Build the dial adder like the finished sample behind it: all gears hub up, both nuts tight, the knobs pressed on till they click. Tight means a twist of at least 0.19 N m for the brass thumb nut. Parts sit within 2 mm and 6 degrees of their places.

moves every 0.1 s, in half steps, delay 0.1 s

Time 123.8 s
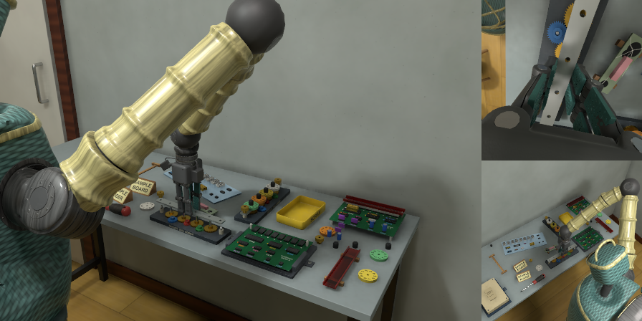C522 R459662554500600500556500583023e506522479

hold
R502500501
R504502501
R502506501
R500508500
R500508500
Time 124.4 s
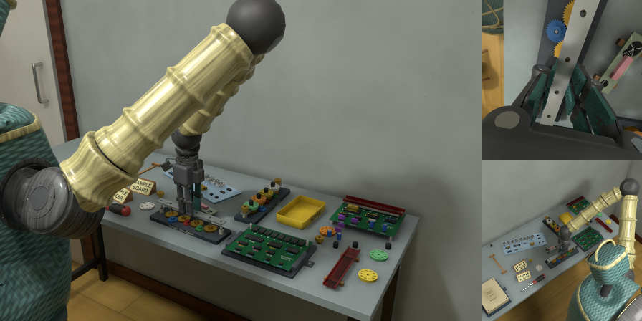C522 R460663554500600500556500583023e506523479

R500508500
R500510500
R498510499
R498510499
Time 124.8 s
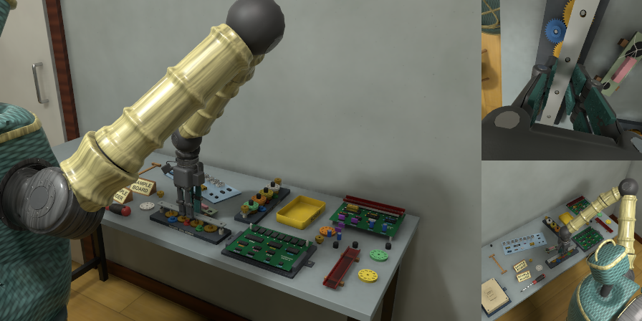C522 R460665554500600500556500583023e506523481

R500510500
R500510500
R500510500e504506506
R500508500e504506506
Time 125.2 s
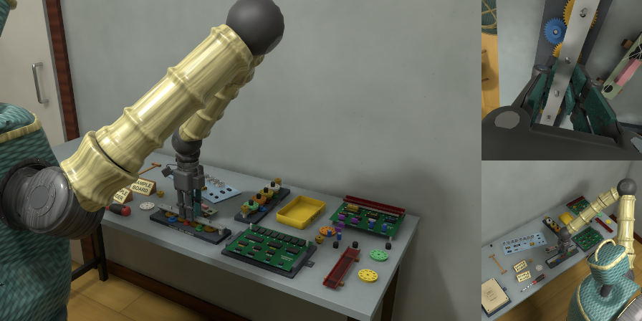C522 R460667554500600500556500583023e506524483

R500508500e502504507
Re500502504
hold
hold
R498502499500500500510
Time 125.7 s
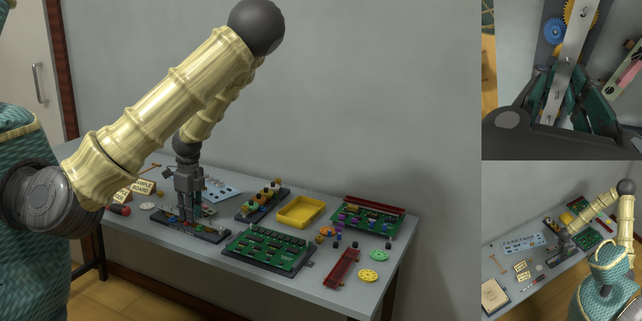C522 R460668554500600500556500583023e506525484

R498502499500500500507
hold
hold
R500496500
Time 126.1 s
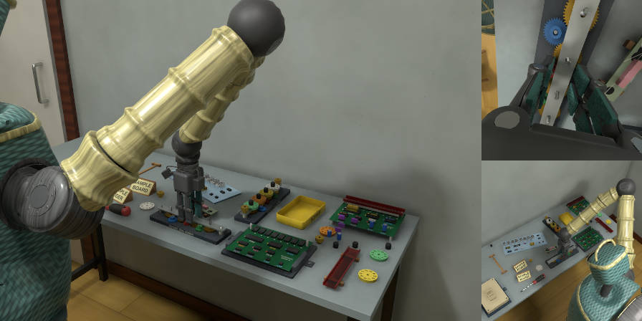C522 R460668554500600500556500583030e506525484

R500486500
R500474500
R498464499
R510460497500508500513e500490460
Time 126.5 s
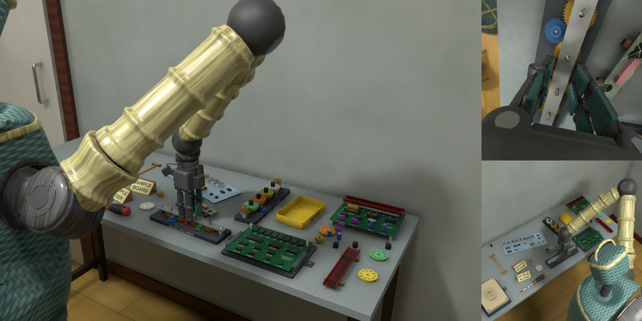C522 R460666554500600500556500583030e506523481

R533458491500522500500e507492443
R557466485500532500500e510494433
R572480480500536500500e512500434
R581490479498536499500e514508439
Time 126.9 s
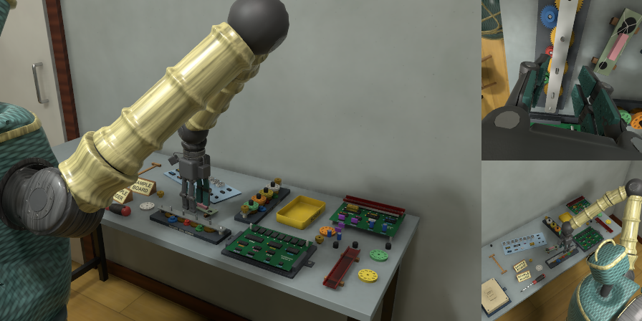C522 R467657552500600500567500574043e507521470

R582496480498536499500e512510445
R583500478501536498500e510508450
R583500478501536498500e509508452
R583500478498536499500e507508458
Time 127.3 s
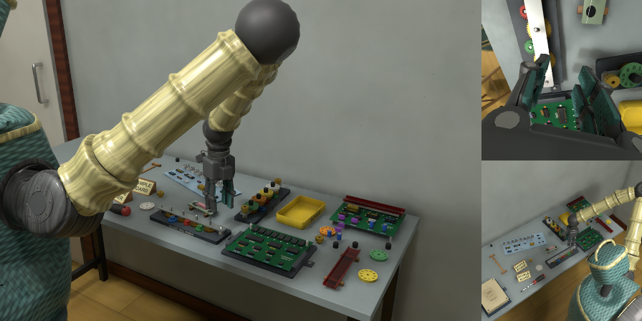C522 R484656548499600500585500552043e511524456

R583502478498536499500e506508462
R582500480499536497500e504506465
R583498478499536497500e503506469
R583500478499536497500e502506473
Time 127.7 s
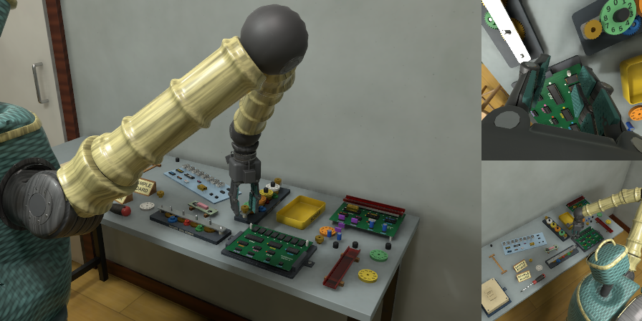C522 R503656543499600500596501527043e513526446

R583500478501536498500e501506475
R582500480500536500500e501506479
R582498480498536499500e504506484
R583500478499536497500e503506486
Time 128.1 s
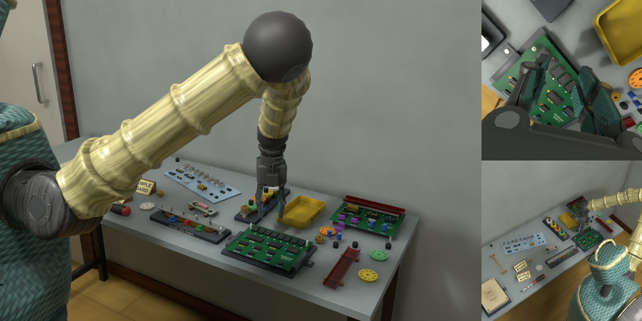C522 R521656538499600501600501500043e513529440

R583500478499536497500e502506488
R581500479499536497500e505508493
R578502480500536500500
R569508481500536500500
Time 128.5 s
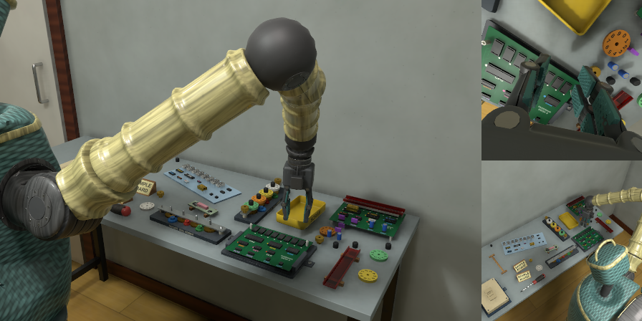C522 R540656533500600500596500472043e515531437

R557512485499536497500
R538512491499536497500
R518512496501534498500e500496517
R508510496500526500500e500498513
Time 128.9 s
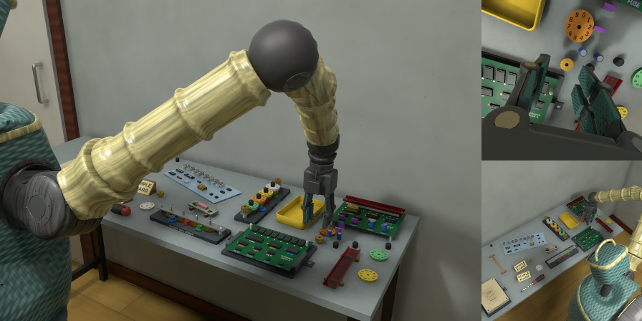C522 R553658530500600500585500447043e515531439

R503506497500514500500e499498508
hold
hold
hold
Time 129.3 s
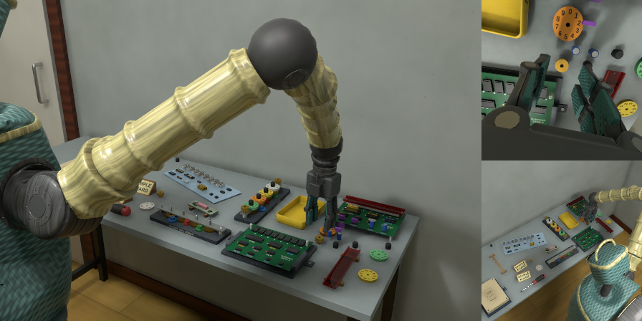C522 R554660529500600500577500436043e515531440

R497498501
hold
hold
R497498501
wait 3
R500506500500500500491
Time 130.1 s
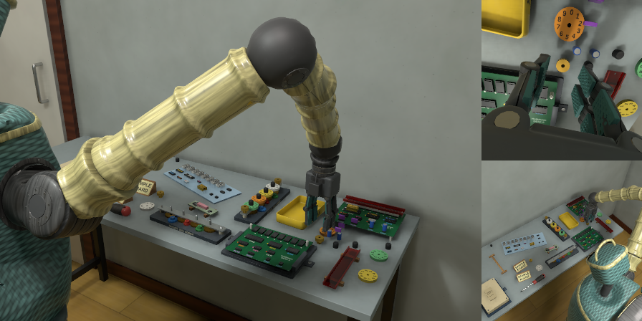C522 R554660530500600500577500437043e515531441

R502514501
R502524501
R502528501
R499530502e511516511
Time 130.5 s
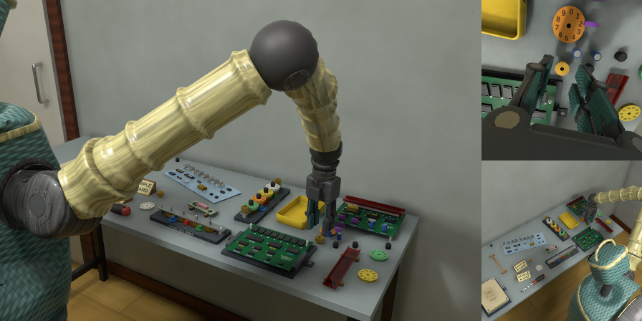C522 R554664530500600500577500437034e516532442

R497530501e512516509
R498526499e509512510
R498522499e505508508
R498514499e504508506
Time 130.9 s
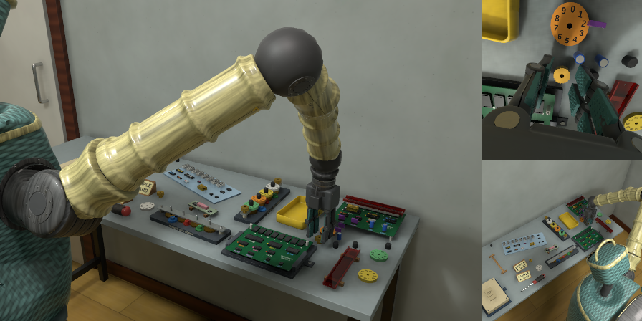C522 R554670530500600500577500437034e519535445

R500508500e503504503
Re501502503
hold
hold
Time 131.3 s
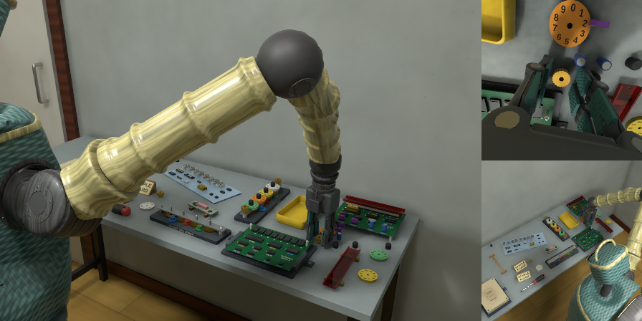C522 R554672530500600500577500437034e519536446

hold
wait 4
R498500499500500500479
hold
hold
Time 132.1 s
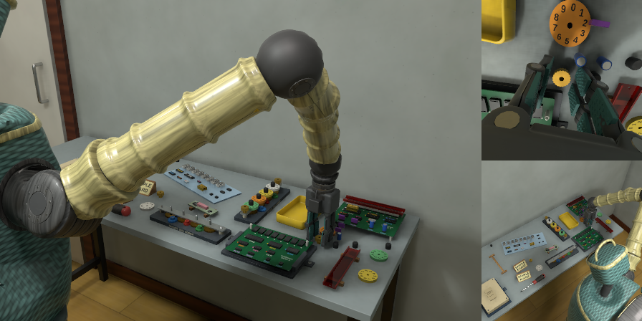C522 R554672530500600500577500437028e519536445

hold
hold
hold
R499488502
R499470502
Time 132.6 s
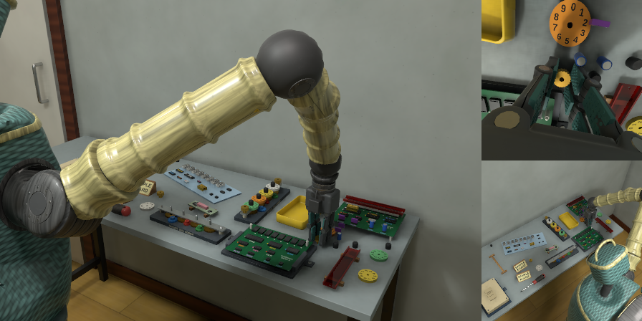C522 R554672530500600500577500437020e519536445

R498452499e486480480
R496436499e484478475
R484434503498498499500e478470479
R459442506e471464485
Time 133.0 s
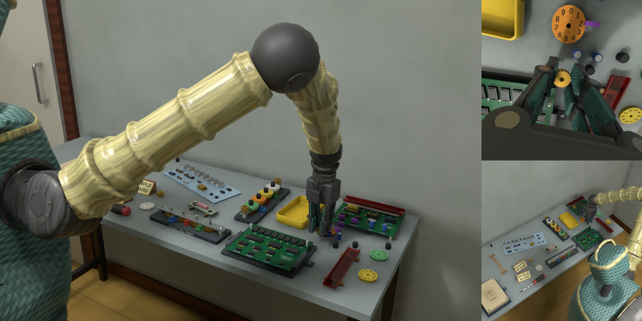C522 R554663530500600500577500437020e516532441

R433456509500496500500e469460492
R412472512e470460501
R401488512500496500500e472464511
R397498513e472466517
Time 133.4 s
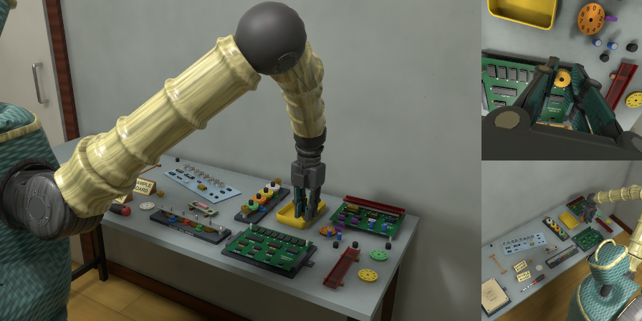C522 R541653531501600500579500438020e510523440

R399498513499496502500e473468522
R400498511e473470522
R399498513501498503500e471470525
R400498511501496503500e472470530
